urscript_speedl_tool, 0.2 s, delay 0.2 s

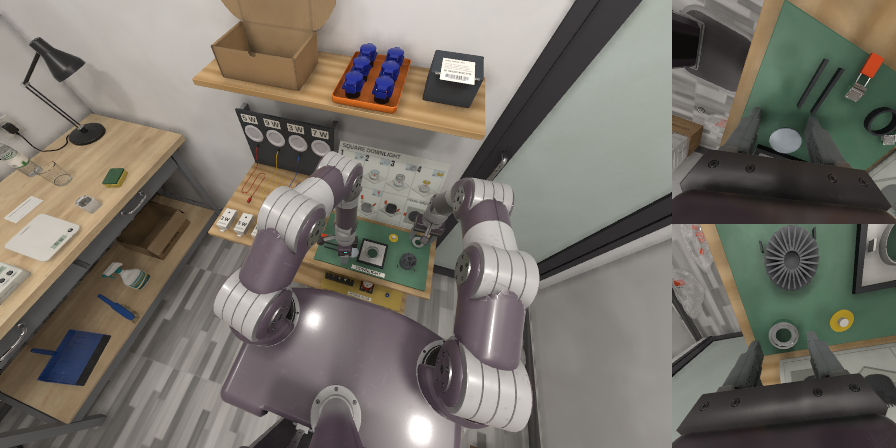R 331 843 441, 1 100 1, -95 1 30, 62. L 33 889 398, 1 100 0, 3 0 100, 62. Base. Camera 1763, 0 86 51, 100 0 0

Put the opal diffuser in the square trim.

speedl(in_tool([0.000, 0.000, 0.000, 0.00, 0.00, 0.00]), a=5) # right
rq_move(87) # right
speedl(in_tool([-0.044, 0.011, -0.105, 0.00, 0.00, 0.25]), a=5) # left
rq_move(87) # left
set_base([0.000, 0.000, 0.00])
